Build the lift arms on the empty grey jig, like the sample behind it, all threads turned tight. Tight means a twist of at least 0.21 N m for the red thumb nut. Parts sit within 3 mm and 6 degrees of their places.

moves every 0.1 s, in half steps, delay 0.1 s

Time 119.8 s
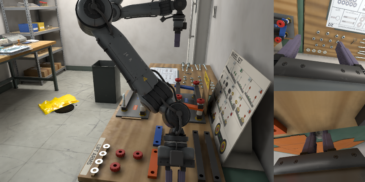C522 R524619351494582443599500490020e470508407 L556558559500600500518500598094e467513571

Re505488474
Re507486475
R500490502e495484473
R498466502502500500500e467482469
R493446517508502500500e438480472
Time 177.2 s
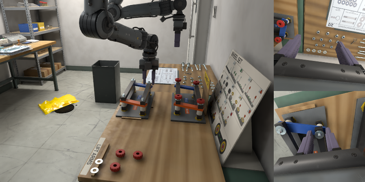C522 R514599513500600500599500483036e465517442 L556558559500600500518500598094e467513571

hold
hold
hold
R500476498
R498454491500500500503
R487456463
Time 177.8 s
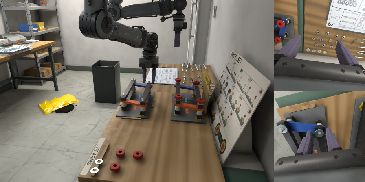C522 R515595513500600500598500483036e465517441 L556558559500600500518500598094e467513571

R474468432
R468482410
R465494404
R466500402
R466500402
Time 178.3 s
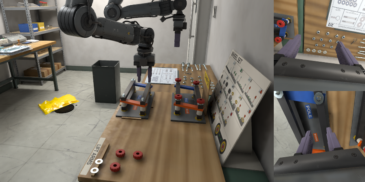C522 R507589492500600500599500483039e454513425 L556558559500600500518500598094e467513571

R466500402e427458454
R465500404e426456463
R466500402e423454477
R466502402e423452489
R467504404e431454501
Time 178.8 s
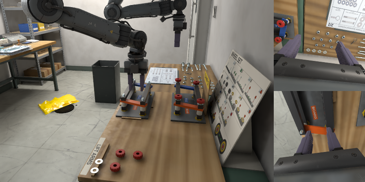C522 R498589465500600501599500483039e432502415 L556558559500600500518500598094e467513571

R468508402e438458506
R468510402e450462507
R466512402e461466501
R466516402e473470491
R468518402e483474483
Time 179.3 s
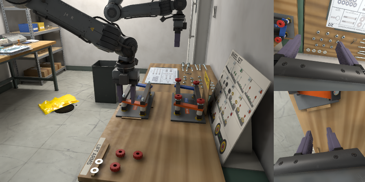C522 R487592436500600500599500483039e415489415 L556558559500600500518500598094e467513571

R467520404e490476476
R467522406e495478471
R467524406e500482469
R469526405e506486471
R467528406e508488471
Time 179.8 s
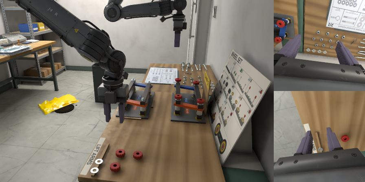C522 R479598412500600500598500483039e414484409 L556558559500600500518500598094e467513571

R467528406e512490472
R468526410e513492474
R471524415e515496476
R478520435e514500482
R486512457e510500488
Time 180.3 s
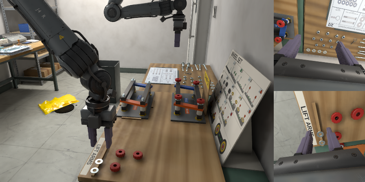C522 R470605388500600500598500483039e417482402 L556558559500600500518500598094e467513571

R492506478
hold
hold
hold
R500522500
R500544498
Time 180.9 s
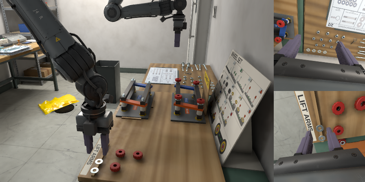C522 R469606383500600500598500483039e419482400 L556558559500600500518500598094e467513571

R502548498
R502538498
R500520498
R500506500498500500500
hold
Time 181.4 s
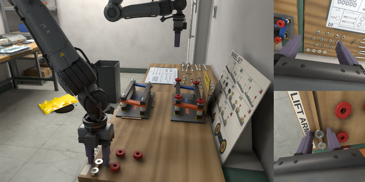C522 R469616383500600500598500483039e424488402 L556558559500600500518500598094e467513571

R498500502500500500476
R500500500
hold
hold
hold
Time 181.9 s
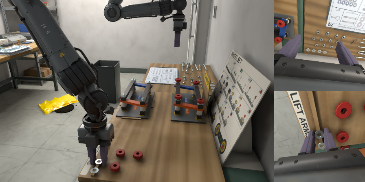C522 R469616383500600500598500483023e424488402 L556558559500600500518500598094e467513571

hold
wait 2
R502480511
R505460527
R508454554
R513456582e466478516
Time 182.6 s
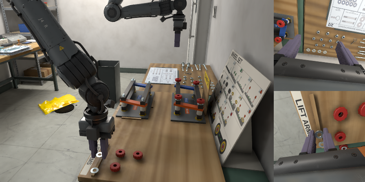C522 R470611387500600500599500483023e421486403 L556558558500600500518500598094e467513571

R518464599e469486523
R519470603e476496530
R519474603e480502533
R517476605e483504533
R517478603e488506532
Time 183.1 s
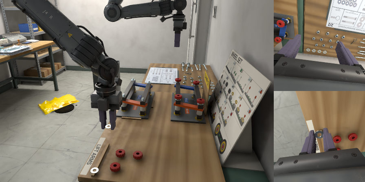C522 R475601417500600500598500483023e412483411 L556558559500600500518500598094e467513571

R517476603e490508529
R517476603e495510526
R517476605e503512519
R519476605e513518509
R521478604e525526499
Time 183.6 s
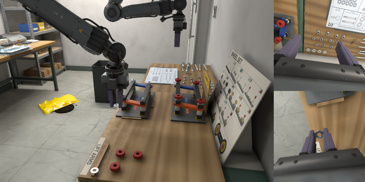C522 R479595443500600500598500483023e411485417 L556558559500600500518500598094e467513571

R518482599
R515488592
R510504567
R507518538
R503516517
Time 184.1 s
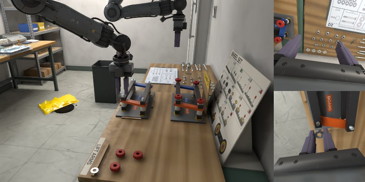C522 R483593466500600500599500483023e421494417 L556558559500600500518500598094e467513571

hold
hold
hold
R501502506
R504504513
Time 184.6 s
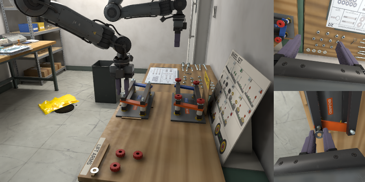C522 R484594467500600500599500483023e422496419 L556558559500600500518500598094e467513571

R503504515
R502504511
R501508506
R500510502
R500510500
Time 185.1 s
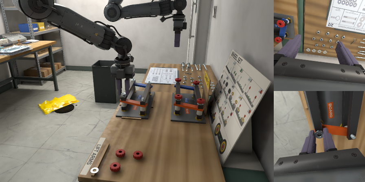C522 R484596470500600500599500483023e424498420 L556558559500600500518500598094e467513571

R500510500
R500512500
R500512498500500500513
R500508498
hold
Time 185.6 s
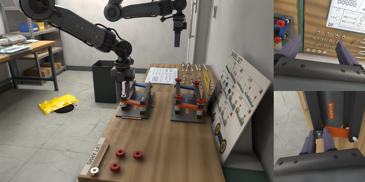C522 R484599470500600500599500483023e424499422 L556558559500600500518500598094e467513571

hold
hold
hold
R499476496e500492480
R497456483
R492460448500498500503
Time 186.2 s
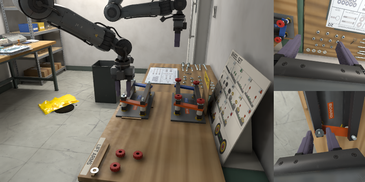C522 R484596469500600500599500483036e424498421 L556557559500600500518500598094e467513571

R485476416
R483488399500500500500e442446497
R481494395e451452503
R482496393e462460507
R482498393e473470503
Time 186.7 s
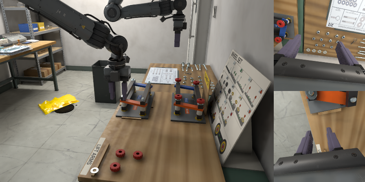C522 R479590442500600500599500483039e409484418 L556558559500600500518500598094e467513571

R482504393e487480493
R481508395e497486481
R481512395e505488472
R481518395e512494468
R483522397e517498467
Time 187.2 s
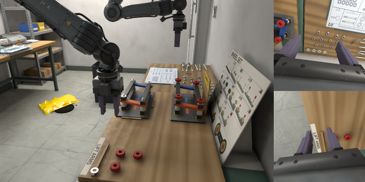C522 R475592416500600500599500483039e408480414 L556557559500600500518500598094e467513571

R485526397e519500465
R485532399e525504466
R485536399e529508467
R484536403e533510468
R485534410
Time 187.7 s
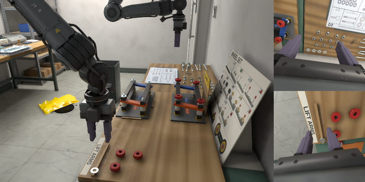C522 R470601388500600500599500483039e414480405 L556558559500600500518500598094e467513571

R489526431
R493518454
R494510477
hold
hold
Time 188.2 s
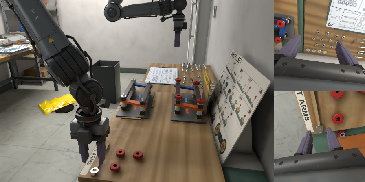C522 R468606374500600500599500483039e421483400 L556558559500600500518500598094e467513571

hold
R500522498
R501544496
R502546498
R500536498
R498520500
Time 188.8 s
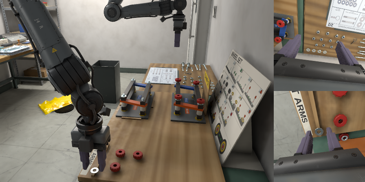C522 R468613373500600500599500483039e425488401 L556558559500600500518500598094e467513571

R500506500
hold
R500500500500500500476
hold
R500502500
hold
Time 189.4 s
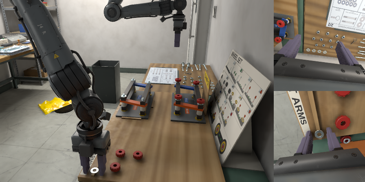C522 R468616373500600500599500483039e426489401 L556558559500600500518500598094e467513571

hold
hold
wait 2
R504480509
R510460522
R520456546e469478504
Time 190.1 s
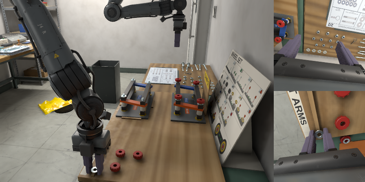C522 R468615374500600500599500483023e425489401 L556558559500600500518500598094e467513571

R531460571e471486513
R537466584e477496522
R538472589e483504525
R540476589500500500500e491510527
R542478591e494514529
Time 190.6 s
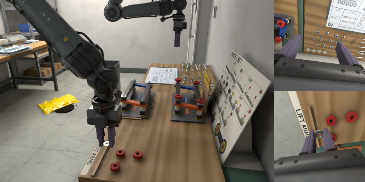C522 R476604393500600500599500483023e418486406 L556558559500600500518500598094e467513571

R542480591e498516530
R540480591e500520531
R540478589e503522529
R542480589e507524530
R542480591e511524529
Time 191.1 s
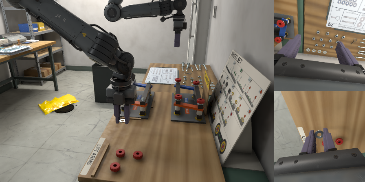C522 R489598420500600500599500483023e418492415 L556558559500600500518500598094e467513571

R540478591e516524525
R540478591e520524522
R540480589e526526515
R540486587e533528506
R536492580e541528500
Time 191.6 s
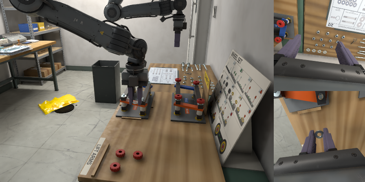C522 R499592443500600500599500483023e423497420 L556558559500600500518500598094e467513571

R526508556
R515520529
R504516511
hold
hold
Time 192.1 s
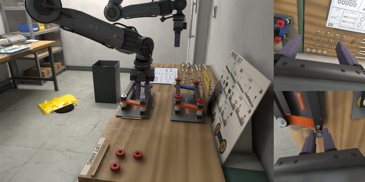C522 R505594456500600500599500483023e431503420 L556558559500600500518500598094e467513571

hold
R502502509
R503504517
R503504515
R502504511
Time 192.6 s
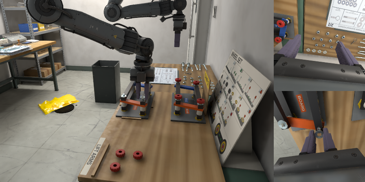C522 R505595457500600500599500483023e432503419 L556558559500600500518500598094e467513571

R501506506
R500510502
R500512500
R500510500
R500512500
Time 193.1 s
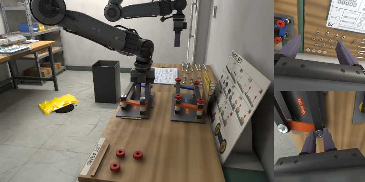C522 R505597459500600500599500483023e434504419 L556558559500600500518500598094e467513571

R500512500500500500513
R500508500
hold
hold
hold
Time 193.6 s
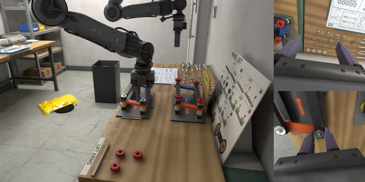C522 R505599459500600500599500483036e435504419 L556558559500600500518500598094e467513571

hold
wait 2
R498476498500498500500
R498454491500494500508
R491454472500484500500
R485466452500474500500e466478496
